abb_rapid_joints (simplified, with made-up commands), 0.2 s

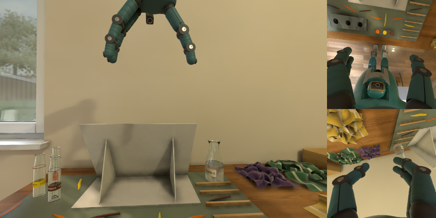R joints -14 73 36 118 -103 60 112, 430 -491 245, 73 10 -67, 5 98 19, 54, tips 0 -37 145, 12 34 146, -12 34 146. L joints 122 32 -67 72 -69 107 -19, 440 -22 429, 1 0 -100, 0 -100 0, 126, tips 0 75 145, 12 -74 147, -12 -74 147. Torso joints 478. Base. Head -7 -1. Camera 197 -12 325, 99 -13 1, -13 -99 0
T_ROB_R: MoveAbsJ [-14.4,72.8,35.7,117.9,-103.5,59.7,112.4], v10, fine, tool0;
T_ROB_R: g_MoveTo 54.0;
T_ROB_R: Set_thumb [0.0,-36.7,145.3];
T_ROB_R: Set_index [11.5,34.3,146.4];
T_ROB_R: Set_middle [-11.5,34.3,146.4];
T_ROB_L: MoveAbsJ [122.3,32.3,-66.8,71.7,-68.9,107.5,-18.6], v10, fine, tool0;
T_ROB_L: g_MoveTo 126.1;
T_ROB_L: Set_thumb [0.0,75.1,145.4];
T_ROB_L: Set_index [11.5,-74.0,146.6];
T_ROB_L: Set_middle [-11.5,-74.0,146.6];
Set_torso [477.8];
Set_base [0.0,0.0,0.0];
Set_head [-7.3,-0.6];

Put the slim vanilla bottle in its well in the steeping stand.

T_ROB_R: MoveAbsJ [-14.5,74.1,28.8,122.3,-116.4,59.6,121.3], v200, fine, tool0;
T_ROB_R: g_MoveTo 54.7;
T_ROB_R: Set_thumb [0.0,-36.7,144.9];
T_ROB_R: Set_index [11.5,35.9,146.5];
T_ROB_R: Set_middle [-11.5,35.9,146.5];
T_ROB_L: MoveAbsJ [122.1,32.2,-66.9,71.5,-68.9,107.5,-18.8], v10, fine, tool0;
